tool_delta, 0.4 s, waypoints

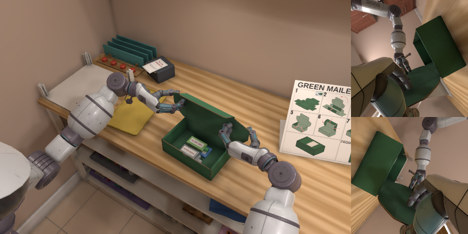R 200 792 684, 11 11 99, -99 0 11, 49, tips 22 24 153, 30 93 154, 6 95 154. L -23 791 866, 95 10 29, -29 0 96, 49, tips 22 -24 153, 30 -92 154, 6 -95 154. Base. Camera 1770, -3 72 69, 100 4 0

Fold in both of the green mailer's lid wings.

R500511497534500503469t502522495i500485497m500492498 L501487500467500497494t500497500i500504500m500502500 B500500500
